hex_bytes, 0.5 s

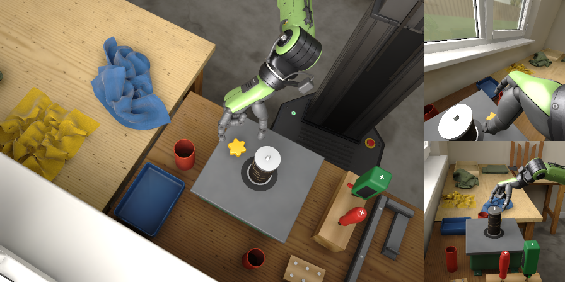R 99 755 318, 3 86 -50, -100 0 -6, 48, tips 15 4 124, 15 89 126, 6 44 71, -10 40 64. Base. Camera 1775, 4 93 37, 100 -4 0

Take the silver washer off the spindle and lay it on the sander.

A956357718B77F76C27FC800800800800800800800806810800800800800800800
